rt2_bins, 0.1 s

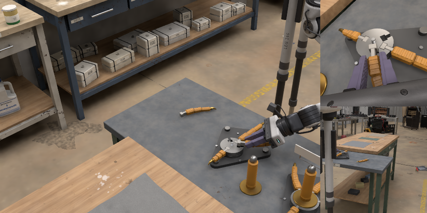R 877 -21 922, 36 -76 -55, -90 -43 0, 22. Base. Camera 1933 375 1875, -66 -48 -58, -56 83 -6

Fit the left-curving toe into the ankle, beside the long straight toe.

0 128 128 127 128 128 128 255 128 128 128
